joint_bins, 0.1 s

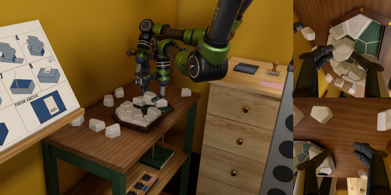R joints 2 20 71 39 -97 82, 580 -167 87, 0 0 -100, 15 -99 0, 55, tips 0 -37 145, 12 35 147, -12 36 147. L joints -39 11 81 2 -109 27, 470 -51 73, 43 -1 -90, -87 25 -42, 39, tips 0 28 145, 12 -29 146, -12 -27 146. Torso joints 743. Base. Camera -119 1072 641, 43 -80 -42, -87 -49 4

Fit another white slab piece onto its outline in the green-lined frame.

128 128 128 128 128 128 112 128 128 128 128 128 128 128 128 128 128 129 124 128 132 128 49 128 128 128 128 128 128 128 128 128 128 128 128 128
